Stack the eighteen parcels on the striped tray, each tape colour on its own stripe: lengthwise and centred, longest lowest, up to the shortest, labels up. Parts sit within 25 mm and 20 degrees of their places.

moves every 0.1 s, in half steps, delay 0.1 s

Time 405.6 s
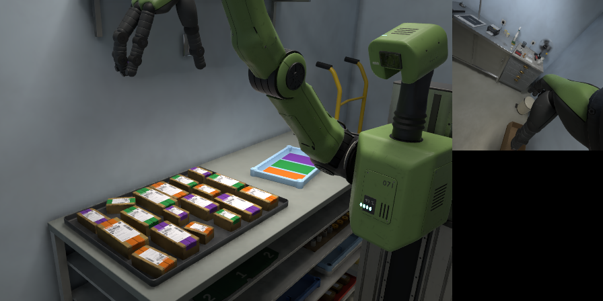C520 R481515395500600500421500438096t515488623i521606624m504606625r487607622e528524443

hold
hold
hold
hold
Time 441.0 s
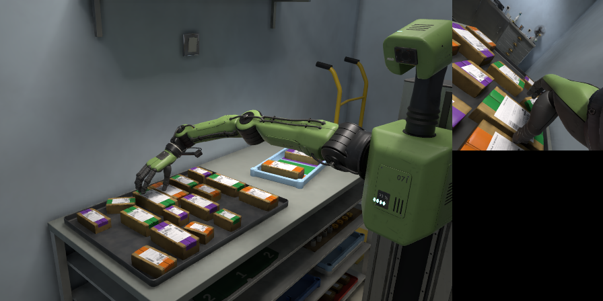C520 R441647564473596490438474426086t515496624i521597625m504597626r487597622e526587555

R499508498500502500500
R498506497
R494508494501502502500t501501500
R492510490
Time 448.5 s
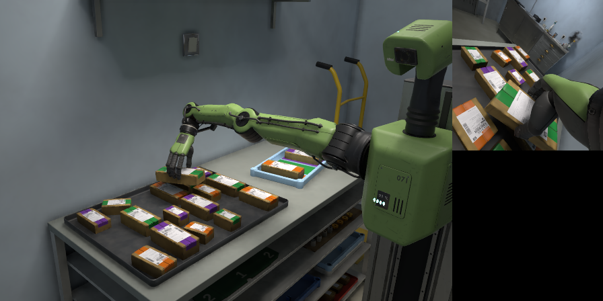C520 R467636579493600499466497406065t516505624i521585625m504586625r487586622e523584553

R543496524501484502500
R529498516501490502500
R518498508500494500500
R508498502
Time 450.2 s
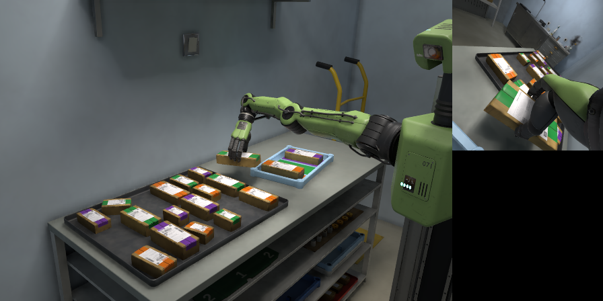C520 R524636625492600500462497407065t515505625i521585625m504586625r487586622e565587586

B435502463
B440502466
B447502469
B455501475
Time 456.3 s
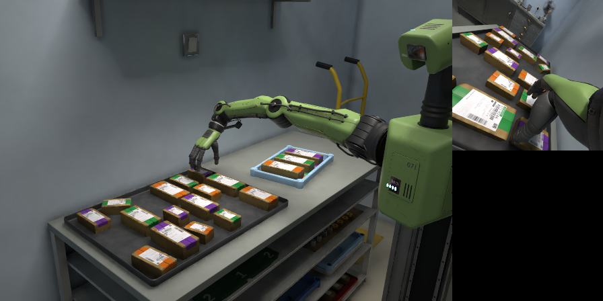C520 R485641609498600501430500429086t515496625i521597625m504597625r487598622e548580578

B549501517
R504498503 B540501516
B530501510
B519500506
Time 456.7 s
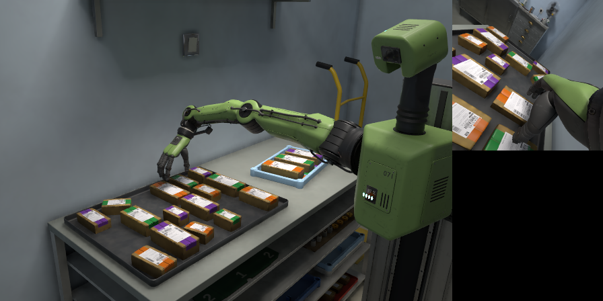C520 R456641586499600501435500424086t515496625i521597625m504597625r487598622e524580562

B508500502
hold
hold
hold
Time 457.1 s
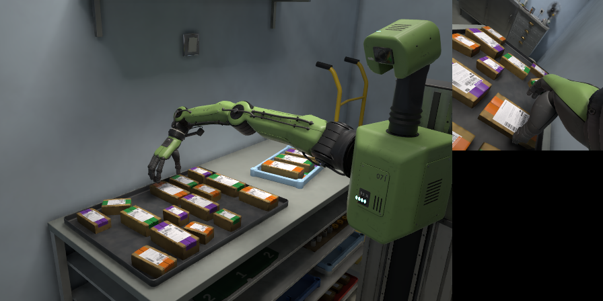C520 R451641582499600501436500424086t515496625i521597625m504597625r487598622e519580559

hold
hold
hold
hold
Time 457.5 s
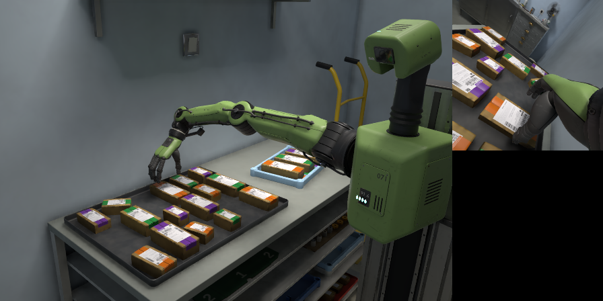C520 R451641582498600501436500424086t515496625i521597625m504597625r487598622e519580559

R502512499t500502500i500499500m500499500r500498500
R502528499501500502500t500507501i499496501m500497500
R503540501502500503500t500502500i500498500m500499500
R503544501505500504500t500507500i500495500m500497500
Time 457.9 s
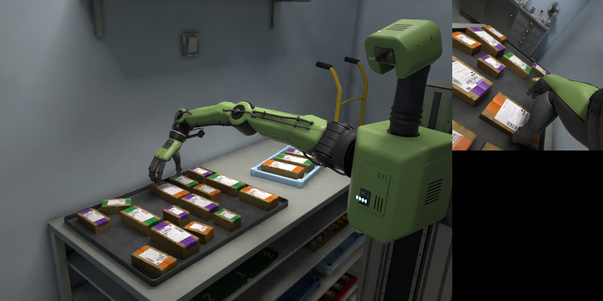C520 R451644582498600501436499424082t516499625i521596626m504596625r487597622e520580559

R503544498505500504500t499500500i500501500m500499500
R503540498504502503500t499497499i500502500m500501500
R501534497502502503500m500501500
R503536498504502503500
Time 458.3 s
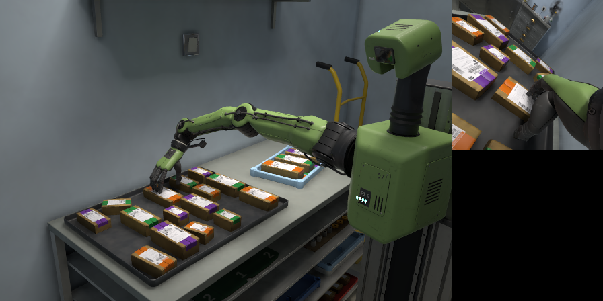C520 R452652582495600504435499424079t515501625i521595626m504595625r487596622e522582561

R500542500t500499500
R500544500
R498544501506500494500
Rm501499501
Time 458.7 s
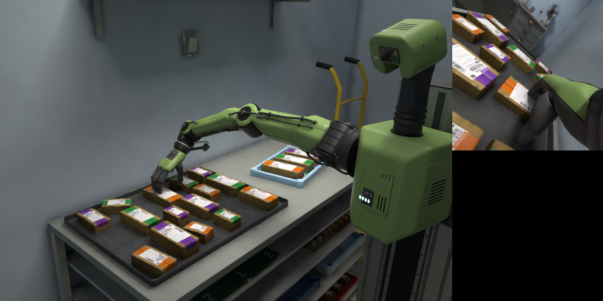C520 R452653582490599503435495424083t515498624i520596625m503596625r487596622e524583562

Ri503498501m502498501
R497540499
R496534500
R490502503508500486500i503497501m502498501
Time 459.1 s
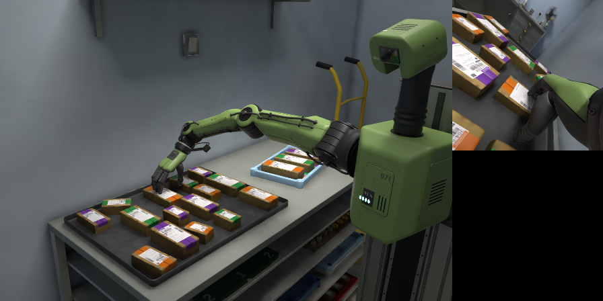C520 R452653582488599501435493424083t515498624i520596625m503596625r487596622e524584563

R485468506507498484500
R486446503506498485500i502498500
R497436499i500501500m499500500
R504450503502500495500i499502500m499501500e487488489
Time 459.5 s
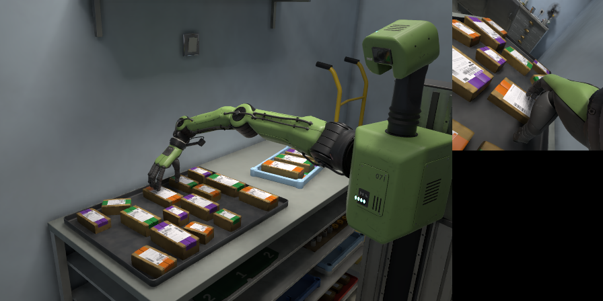C520 R450648582494600502436498423081t515498624i523593626m505594626r487596622e521581560

R503472505
R498490505499500498500i499500500
R497492499
hold
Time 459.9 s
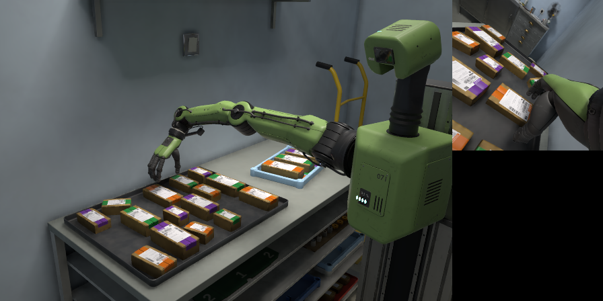C520 R450640583497600502436499423082t515498624i522595626m504595626r487596622e519580558

hold
R499502498
hold
R493502488501500497500
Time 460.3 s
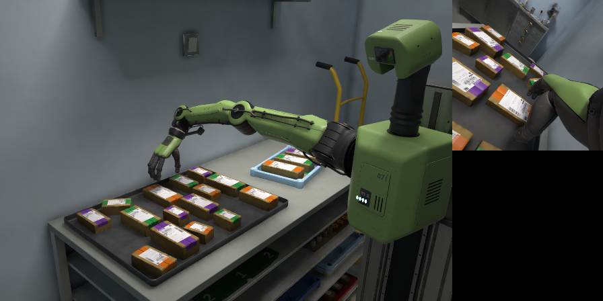C520 R450640583497600502436499423082t515498624i521595626m504595626r487596622e519580558

R484504468503498494500
R477512458506498490500
R481520462505500493500
R490518478503500496500
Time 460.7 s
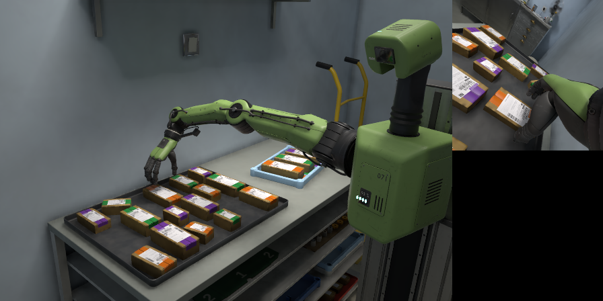C520 R448641577501600504436504423082t515498624i521595626m504595626r487596622e517578556

R498508492502500499500
hold
R500500500
hold
R500506500497500504500
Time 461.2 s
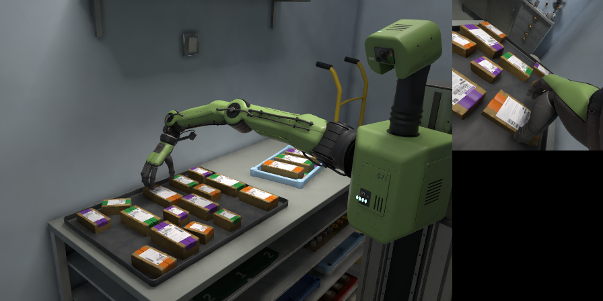C520 R446644575503600506436506423082t515498624i521595626m504595626r487596622e516577555

R503520501495502507500
R504534503494502510500
R504544500499502510500
R503546498502502508500
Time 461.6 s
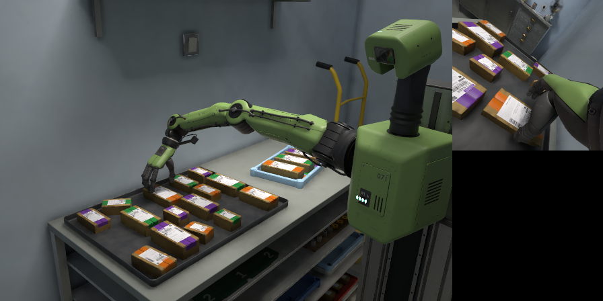C520 R446647575500600503435502424082t515498624i521595626m504595626r487596622e518578557

R503540496504502507500
R501530497
R501520497504500503500
R502514499
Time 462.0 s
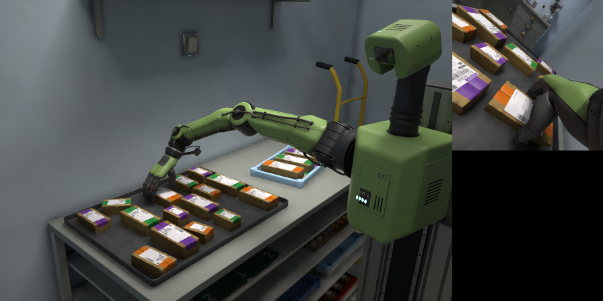C520 R447656574494600505434500424082t515498624i521595626m504595626r487596622e520581559

R502506499501500502500
hold
hold
hold
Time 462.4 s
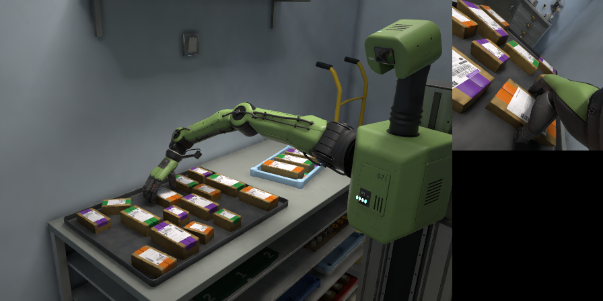C520 R447658574493600506435500424082t515498624i521595626m504595626r487596622e521581560

hold
Rt500504500i500498500m500496500r500496500
Rt500505500i500497500
Rt500505500m500496500r500496500
Rt500505500i500497500m500496500r500496500
Rt500505500i500497500m500495500r500495500
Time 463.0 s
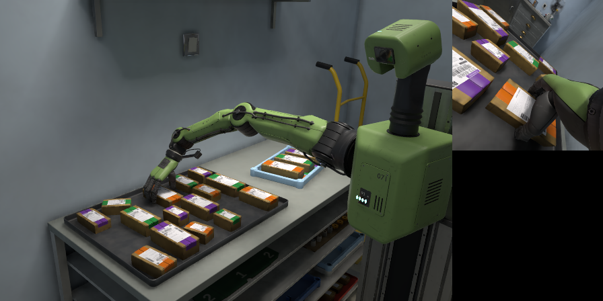C520 R447658574493600506435500424074t515503624i521592626m504592626r487592622e521581560

Rt500505500i500497500m500495500
Rt500505500i500497500m500495500r500495500
Rt500499500i500497500m500500499r500495500
Rt500499500i500497500
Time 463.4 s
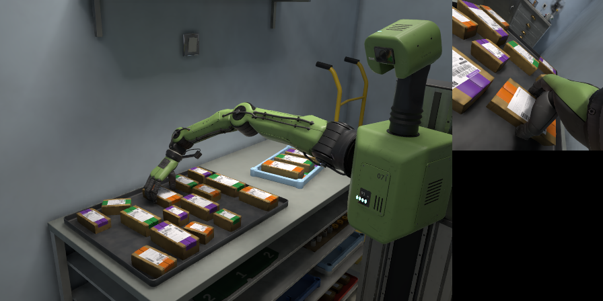C520 R447658574493600506435500424066t515507624i521589626m504587626r487587622e521581560

Ri500497500r500501500
Ri500497500
Ri500496499
Rt500504500i500499499m500499500r500499500
